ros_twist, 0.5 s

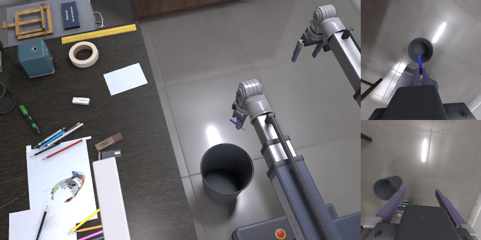R 793 -170 731, 0 0 -100, 0 -100 0, 80. L 564 187 731, 0 0 -100, 57 -82 0, 7. Camera 37 544 1928, 45 -11 -89, -25 -97 -1

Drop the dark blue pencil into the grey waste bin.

right_twist: {linear: {x: -0.001, y: 0.000, z: -0.099}, angular: {x: 0.00, y: 0.00, z: 0.00}}
right_gripper: {position: 0.080}
left_twist: {linear: {x: 0.000, y: 0.000, z: -0.099}, angular: {x: 0.00, y: 0.00, z: 0.00}}
left_gripper: {position: 0.004}
